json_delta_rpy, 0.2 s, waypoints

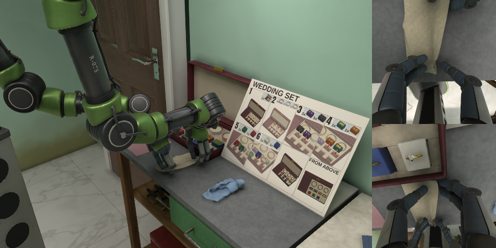R 473 -289 820, -2 2 -100, -41 -91 -1, 23, tips 0 -21 146, 12 20 147, -12 19 146. L 373 -229 822, 20 -10 -97, -46 -89 0, 26, tips 0 22 146, 12 -21 147, -12 -21 147. Camera -424 -798 1514, 75 46 -47, 51 -86 -4

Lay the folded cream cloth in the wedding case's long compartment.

{"right": {"position": {"x": -0.6, "y": -0.1, "z": -0.1}, "rotation": {"roll": 0.3, "pitch": 0.1, "yaw": 0.1}, "thumb": {"thumb_x": 0.0, "thumb_y": -0.9, "thumb_z": 0.1}, "index": {"index_x": 0.0, "index_y": 0.2, "index_z": 0.2}, "middle": {"middle_x": 0.0, "middle_y": 0.9, "middle_z": 0.2}}, "left": {"position": {"x": -0.4, "y": -0.5, "z": 0.7}, "rotation": {"roll": 0.4, "pitch": 0.1, "yaw": 0.4}, "grip": 0.20, "thumb": {"thumb_x": 0.0, "thumb_y": 0.1, "thumb_z": 0.0}, "index": {"index_x": 0.0, "index_y": -0.1, "index_z": -0.1}, "middle": {"middle_x": 0.0, "middle_y": -0.1, "middle_z": -0.1}}}
